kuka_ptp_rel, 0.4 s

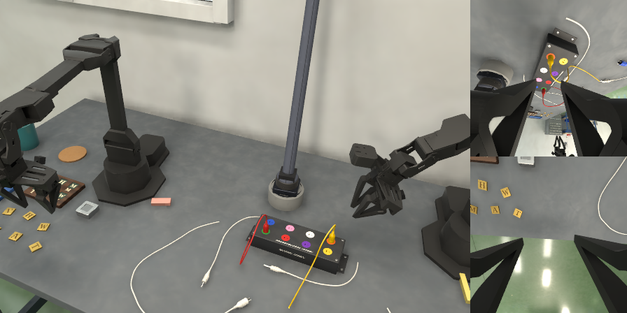R joints -1 -2 98 1 88 -1, 394 -470 1048, -5 2 -100, 0 100 2, 66. L joints 68 -27 136 11 40 -18, 155 178 1002, 9 -52 -85, 98 19 -1, 32. Camera 860 101 1619, -78 -23 -58, -28 96 0

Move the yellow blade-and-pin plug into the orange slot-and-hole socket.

L: PTP_REL {A1 -0.51, A2 -1.50, A3 -1.85, A4 -0.30, A5 3.47, A6 0.19}
L: GRIP(31.0)
